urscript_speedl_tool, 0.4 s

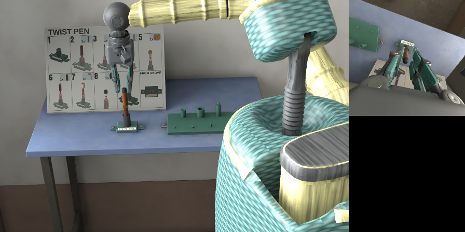R -191 874 1642, 0 100 0, -100 0 -1, 25. Camera 1049, -2 52 85, 100 3 0

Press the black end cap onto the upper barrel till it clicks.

speedl(in_tool([0.001, 0.001, 0.027, 0.00, 0.00, 0.00]), a=5)
rq_move(198)
